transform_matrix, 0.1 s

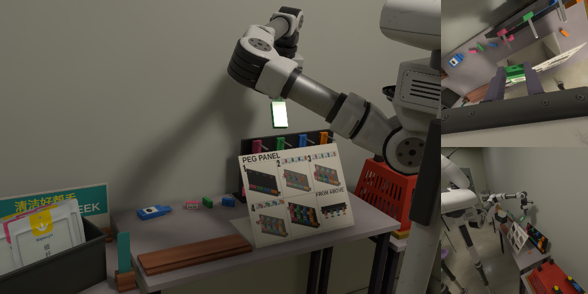R 730 -169 384, 14 -7 -99, -54 -84 -2, 31. Base. Camera -145 892 702, 68 -65 -34, -68 -73 4
matrix: 0.831 -0.538 0.141 0.730 -0.533 -0.843 -0.072 -0.169 0.157 -0.016 -0.987 0.384; gripper: 0.031
base: 0.000 0.000 0.000

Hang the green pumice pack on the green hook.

matrix: 0.865 -0.433 0.253 0.731 -0.420 -0.901 -0.107 -0.196 0.274 -0.013 -0.962 0.319; gripper: 0.027
